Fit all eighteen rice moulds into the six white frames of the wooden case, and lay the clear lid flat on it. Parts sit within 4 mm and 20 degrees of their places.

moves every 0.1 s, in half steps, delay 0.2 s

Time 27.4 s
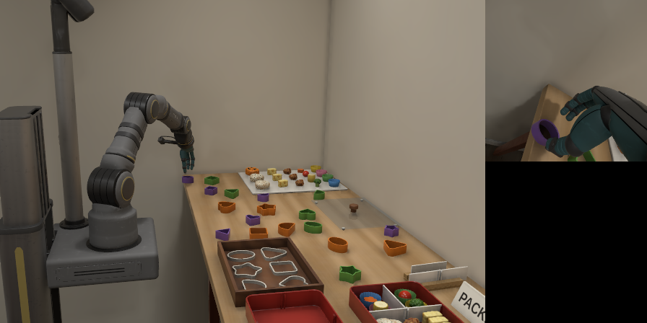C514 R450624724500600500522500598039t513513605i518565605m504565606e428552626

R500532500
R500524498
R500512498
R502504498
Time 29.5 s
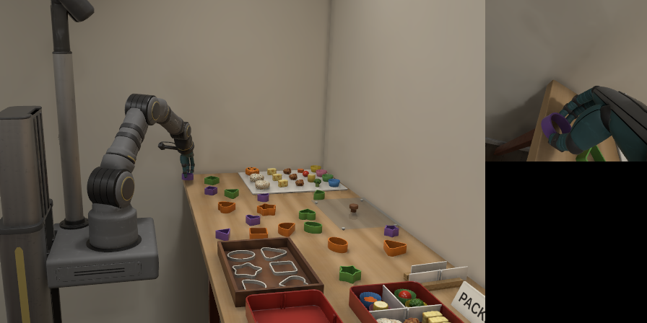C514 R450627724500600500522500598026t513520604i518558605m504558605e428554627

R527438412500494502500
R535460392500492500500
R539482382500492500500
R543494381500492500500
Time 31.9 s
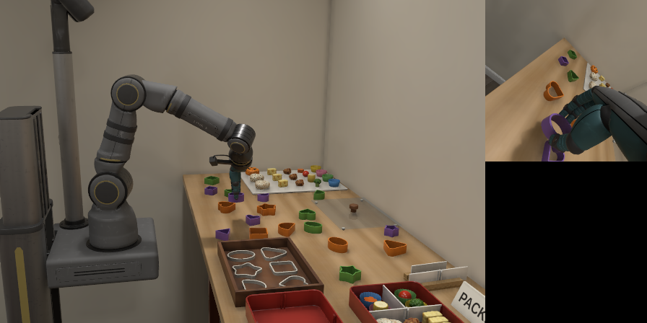C514 R497614609500600501496499600026t512520605i518558605m504558605e429537583

R489500376498492500500
R493500376498492502500
R503500376500492502500
R511500376500492502500
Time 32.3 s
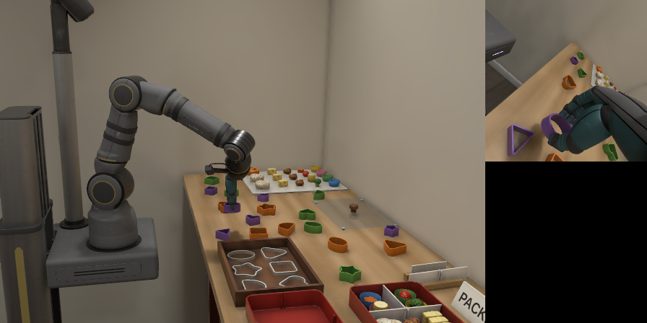C514 R494614583500600501491499600026t513520605i518558605m504558605e431537579

R521504376500492500500e560528471
R527508378498492500500
R527518392498492500500
R525530412498494500500
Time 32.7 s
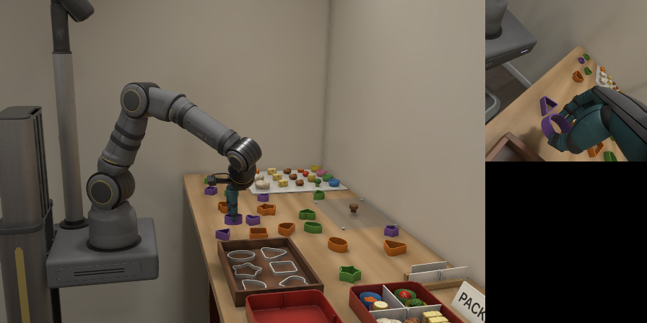C514 R497614563500600501486499599026t513520605i518558605m504558605e438540575

R517536440
R510534468
R504524488
hold
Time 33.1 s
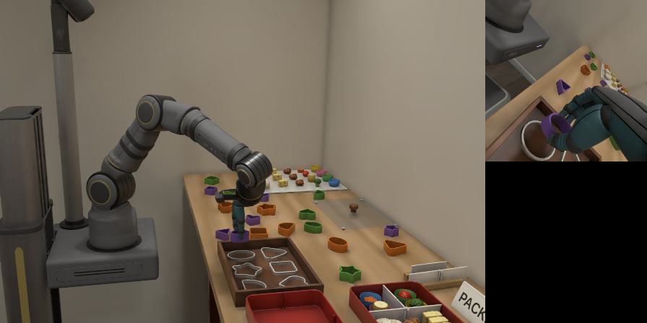C514 R500619548500600501483499599026t513520605i518558605m504558605e449547568

hold
hold
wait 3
R500500502
hold
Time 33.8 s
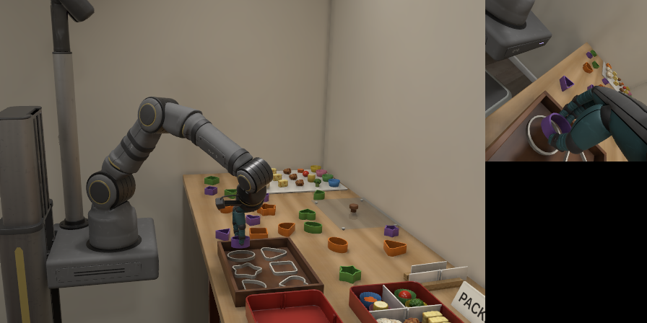C514 R501621547500600500483500599026t513520605i518558605m504558605e450549567

R500500502500498500500
hold
hold
R502510502t500508498
R504522502
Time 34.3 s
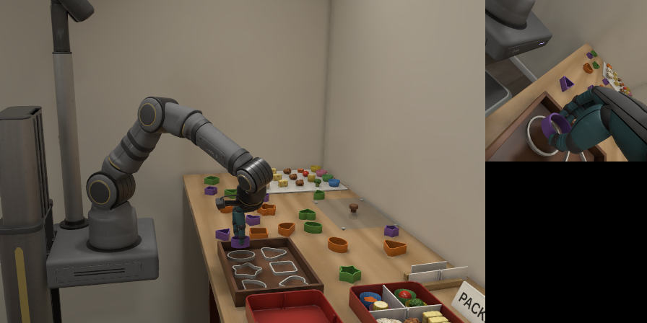C514 R500622547500600500482500598026t513520605i518558605m504558605e450549567

R504530502
R502532502
R502526500
R500520500
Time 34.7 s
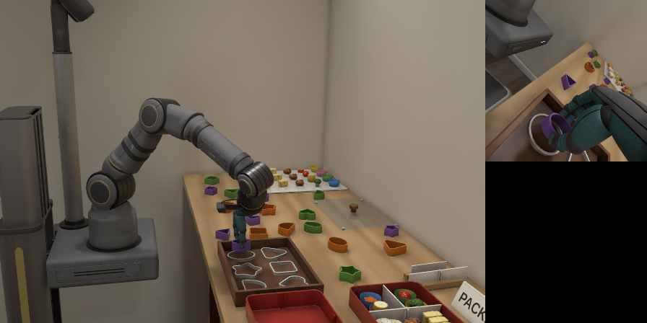C514 R501625548500600500482500598025t513520604i518558605m504558605e451550567

R500514500
R500510500
hold
hold
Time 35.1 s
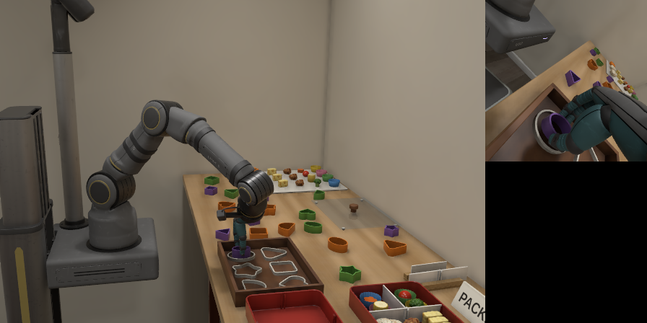C514 R501629548500600500482500598025t513520604i518558605m504558605e452551566

hold
Rt500504500i500498500m500499500
Rt500501500i500499500m500499500
Rt500499500i500501500m500501500
Rt500499500i500502500m500502500
Rt500498500i500503500m500503500
Rt500497500i500503500m500503500
Ri500503500m500503500
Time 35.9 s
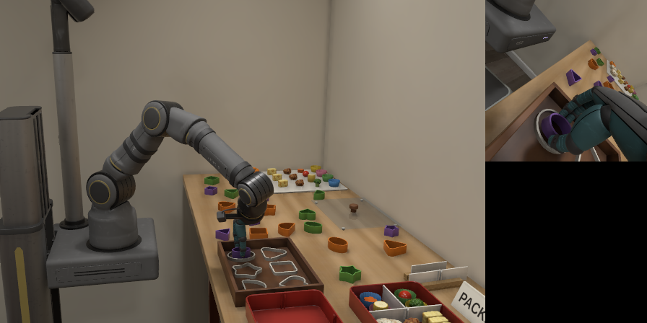C514 R501630548500600500482500598029t512518605i518560606m504560606e453551566

hold
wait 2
R500492500
R500480500
R500462506
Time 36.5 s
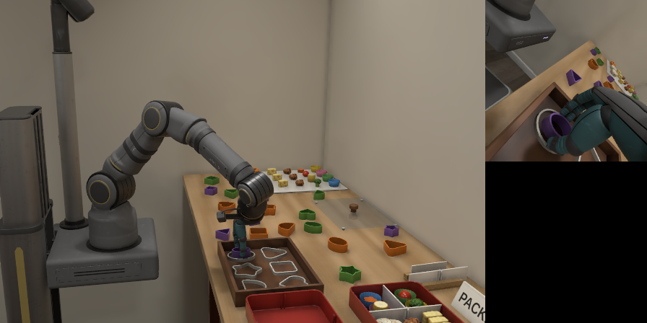C514 R501630548500600500482500598035t512515605i518563606m504563606e453551566

R498446516
R493440542500504502500
R485446576500510502500
R481462606500514500500
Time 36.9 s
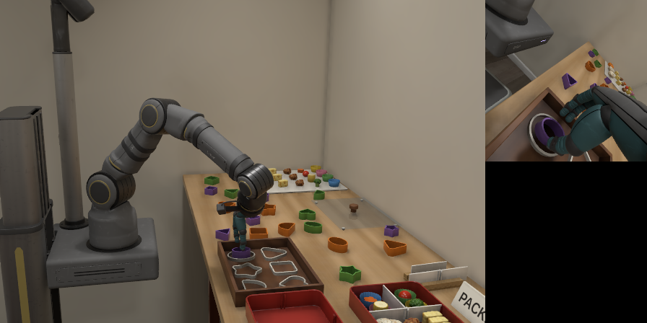C514 R501624549500600500482500598035t512515605i518563606m504563606e450549567

R479480620500516500500
R483492622500518500500
R489498624500518500500
R497500624502518500500
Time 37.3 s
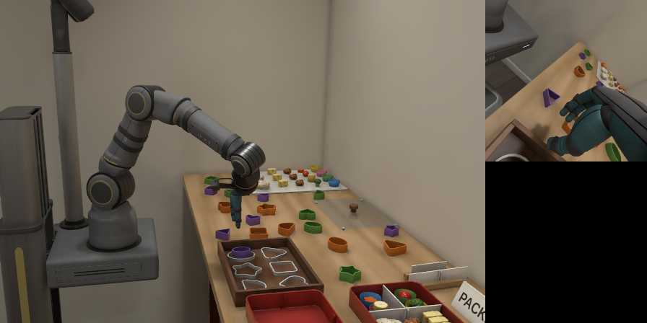C514 R497616568500600499491500600035t512515605i518563606m504563606e437540576

R507500624502516500500
R517500622502516500500
R523498622500516500500
R523500624502516500500
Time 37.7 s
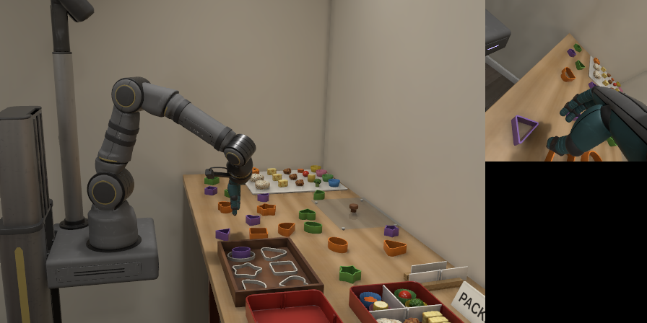C514 R497616591500600500502500600035t512515605i518563606m504563606e430537581

R521500624502516500500
R513500624502516500500
R505498624500514500500
R495498624500514498500
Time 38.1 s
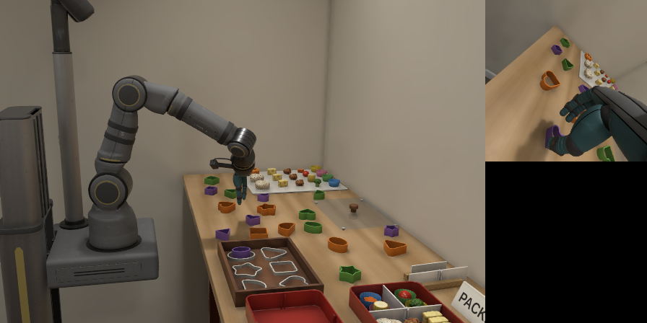C514 R501616615499600500513500599035t512515605i518563606m504563606e431537585

R485498622500514498500
R473500620502514498500
R463500618502514500500
R453500613502516500500
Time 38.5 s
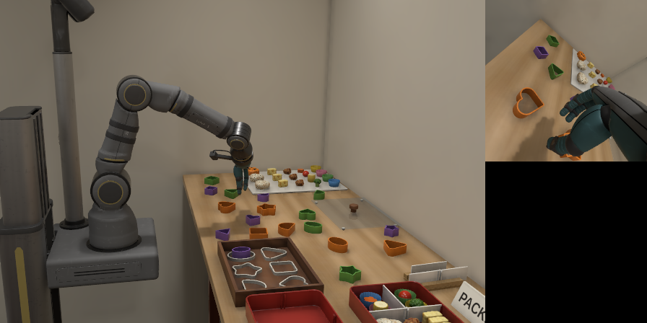C514 R500616637499600499522501598035t512515605i518563606m504563606e430537588

R445498609500516500500
R437498605500516498500
R431498603502516500500
R431502603502518500500
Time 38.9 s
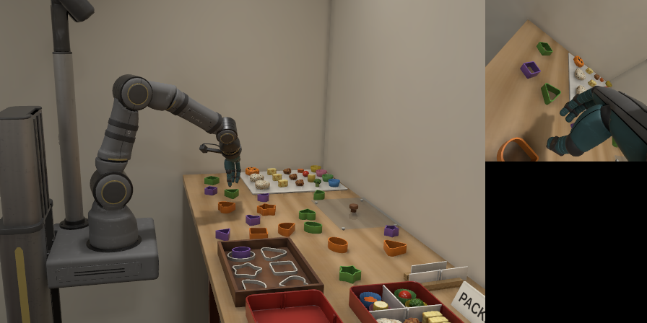C514 R491616659499600499531501595035t512515605i518563606m504563606e428537592

R435506605502518500500
R447516597502516500500
R461528582502514500500
R477536556500510500500
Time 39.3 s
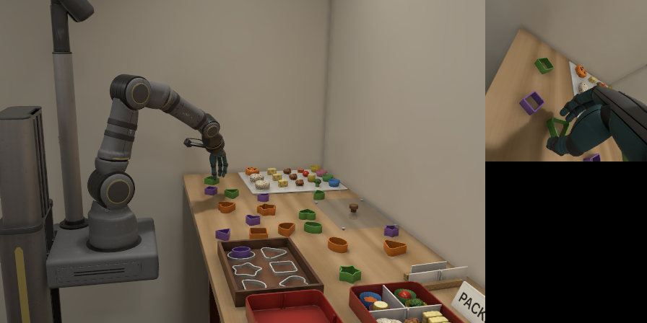C514 R479617678500600500541500591035t512515605i518563606m504563606e427538598

R490534530500506500500
R496524510
hold
hold
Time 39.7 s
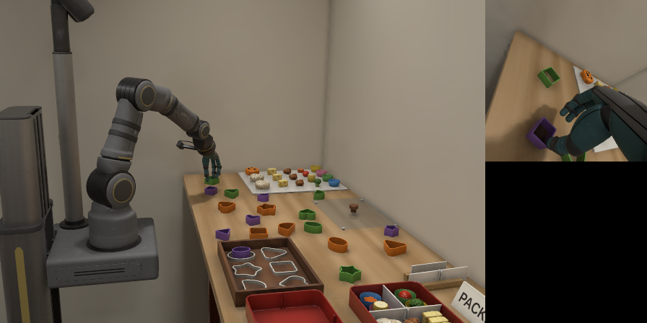C514 R474623688500600499546501589035t512515605i518563606m504563606e429540604

hold
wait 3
R502498496
hold
hold
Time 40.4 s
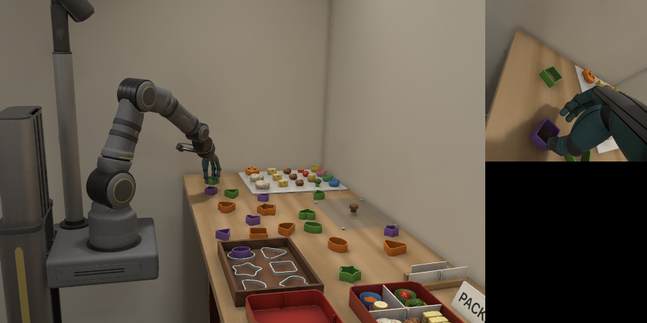C514 R474624688500600500546500589035t512515605i518563606m504563606e429540604

R502500498
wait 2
R502508498t500496500i500504500m500504500
R502518498t500495500i500505500m500505500
R502530498
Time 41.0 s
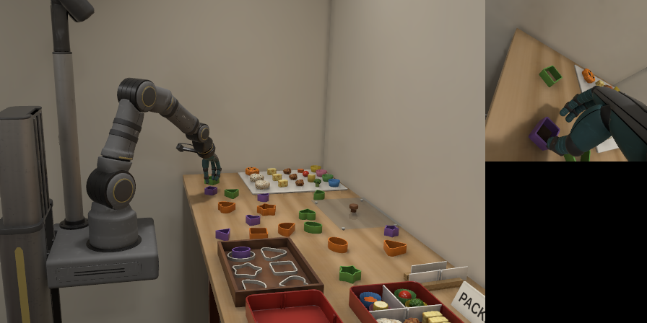C514 R475624688500600500546500589037t512515605i518564606m504564606e429540604

R500534498500502500500
R500532498
R500524498
hold
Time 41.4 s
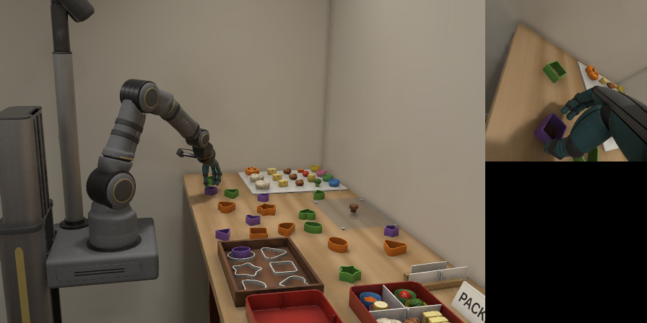C514 R475629688500600500547500588044t512511605i518568606m504568606e431541606

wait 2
Rt501504500i500497500m500496500
Rt501507500i500495500m500494500
Ri500495500
Rt500505500i500494500m500494500
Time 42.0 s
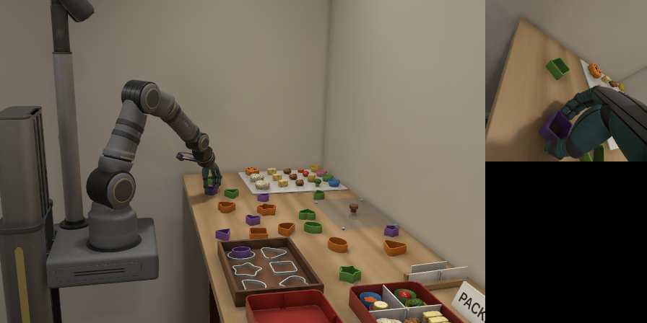C514 R475632688500600500547500588043t512511605i518567606m504567606e431542607

Rt500505500i500494500m500494500
Rt500500499i500498500m500499500
Rt500505499i500497499m500499499
Rt500508499i500497499m500499499
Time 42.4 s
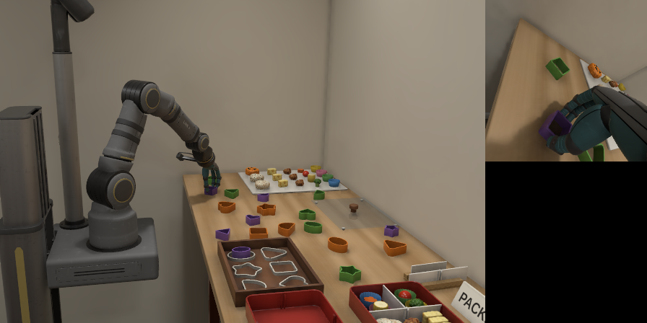C514 R475632688500600500547500588032t513516605i518561606m504561606e431542607

Ri500496499m500497499
R502488498
R502472498
R502448496
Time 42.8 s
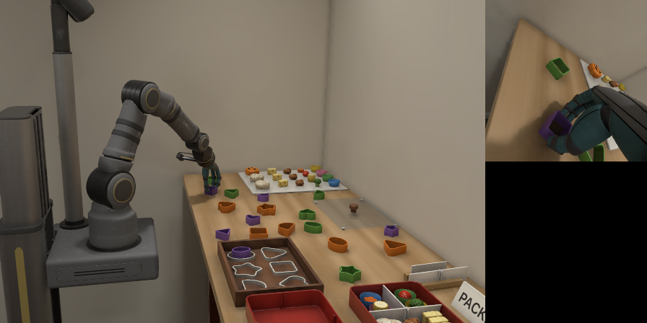C514 R475632688500600500547500588032t513517605i518561605m503561606e431542607

R506432490502504500500
R520422470502516500500
R535428448500530500500
R547450435500538500500
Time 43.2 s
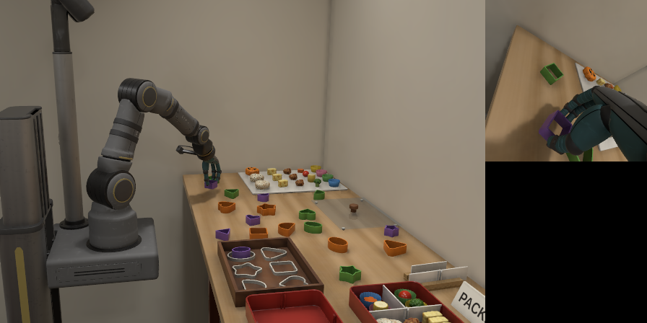C514 R475624688500600500548500588032t513517605i518561605m503561606e429540604

R555474431500542500500
R563492431500544500500
R567498433500544500500
R571498433498544500500
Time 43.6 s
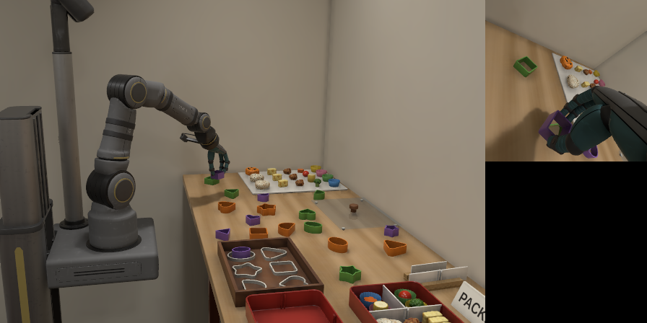C514 R484614676500600501568499573032t513517605i518561605m503561606e423537596

R573500433498544500500
R573500431500544500500
R573500427500544500500
R573498421500542500500
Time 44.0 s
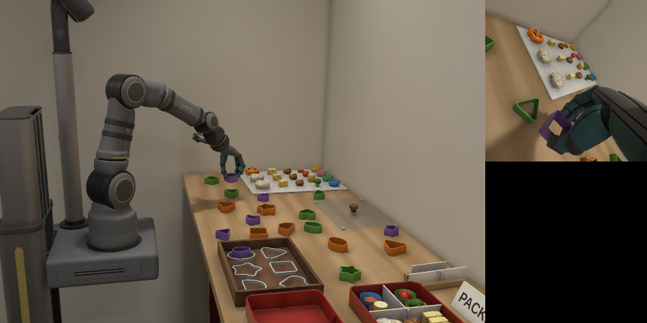C514 R495614665500600500584500554032t513517605i518561605m503561606e424537596

R571498415498542500500
R567500409500544500500
R561500403500544500500
R557500399500544498500
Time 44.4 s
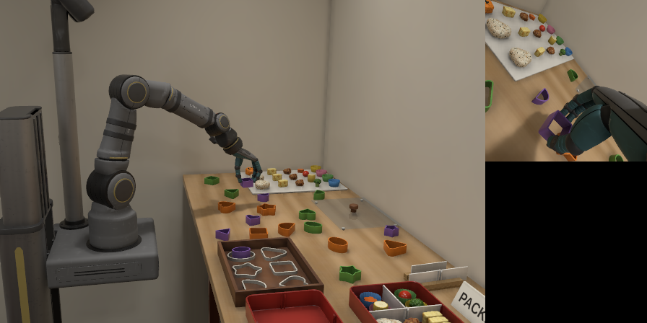C514 R509614649500600500597500526032t513517605i518561605m503561606e426537596

R553498393498544498500
R547500389498544500500
R541500384500544500500
R533500382500544500500
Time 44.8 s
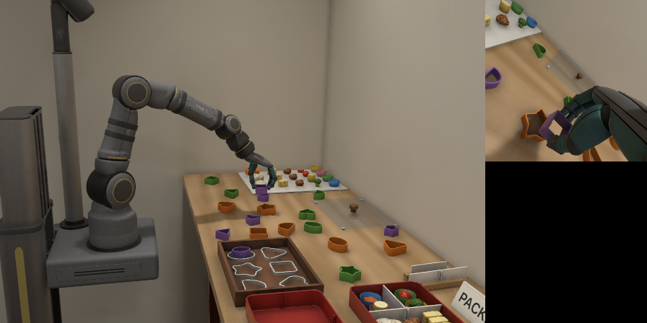C514 R518614632500600500600500502032t513517605i518561605m503561606e428537595

R525500378500544500500
R517498378500544500500
R509498376500544500500
R503500378498542500500
